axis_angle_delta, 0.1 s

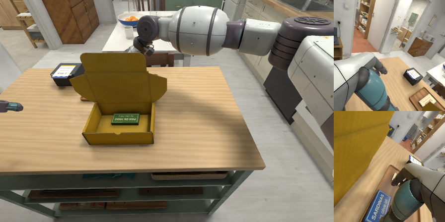R 817 -120 87, 0 -1 -100, 41 91 -1, 80, tips 22 -12 152, 21 123 155, 9 54 92. L 664 242 244, 54 -56 -62, -70 -71 4, 83, tips 21 14 152, 22 -125 154, 8 -54 93. Base. Camera 217 -33 515, 63 -28 -72, -41 -91 0

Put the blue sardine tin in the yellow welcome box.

right position: 0.0 -0.1 -3.6; rotation: -0.09 0.99 -0.13 0.1; gripper: 8.1; thumb: 0.0 0.0 0.1; index: 0.0 0.5 -0.2; middle: 0.0 0.0 0.0
left position: 0.0 0.0 -0.1; thumb: 0.0 0.0 0.0; index: 0.0 -0.4 -0.2; middle: 0.0 0.0 0.0
base: 0.0 0.0 0.0
